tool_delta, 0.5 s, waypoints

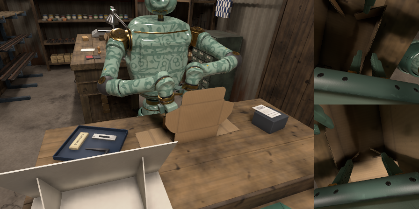R 79 507 748, 23 97 4, 34 -4 -94, 71. L 146 506 850, -15 99 -7, -45 0 89, 24. Base. Camera 583, 1 48 88, 100 -2 0

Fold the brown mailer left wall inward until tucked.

R496500513499499500499 L402473465504494443500
